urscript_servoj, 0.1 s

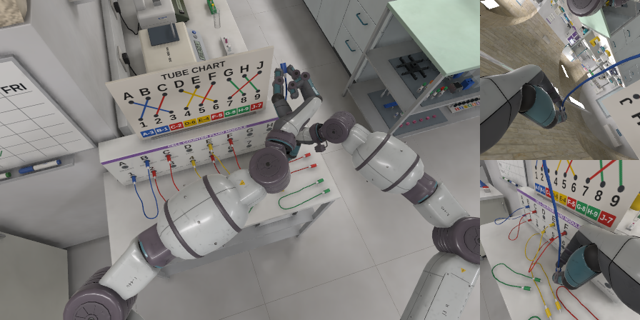R joints 149 52 -106 84 130 -58 0, 822 -214 1089, -23 37 -90, 84 54 0, 2, tips 21 40 154, 25 71 156, 9 54 93. L joints 154 17 -85 88 30 -38 -13, 860 -199 1483, 99 1 17, 0 100 -5, 0, tips 21 -43 153, 24 -73 155, 9 -55 81. Torso joints 306. Base. Camera 427 47 2002, 42 -13 -90, -29 -96 0
servoj([2.6049, 0.9096, -1.8534, 1.4714, 2.2709, -1.0116, 0.0005]) # right
rq_move(250) # right
set_thumb([0.021, 0.040, 0.154]) # right
set_index([0.025, 0.071, 0.156]) # right
set_middle([0.009, 0.054, 0.093]) # right
servoj([2.6878, 0.3027, -1.4827, 1.5414, 0.5216, -0.6626, -0.2297]) # left
rq_move(255) # left
set_thumb([0.021, -0.043, 0.153]) # left
set_index([0.024, -0.073, 0.155]) # left
set_middle([0.009, -0.055, 0.081]) # left
set_torso([0.306])
set_base([0.000, 0.000, 0.0000])

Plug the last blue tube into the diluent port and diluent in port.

rq_move(255) # right
set_thumb([0.022, 0.046, 0.152]) # right
set_index([0.026, 0.064, 0.153]) # right
set_middle([0.009, 0.054, 0.091]) # right
rq_move(254) # left
set_thumb([0.022, -0.049, 0.151]) # left
set_index([0.025, -0.067, 0.153]) # left
set_base([0.000, 0.000, -0.0001])
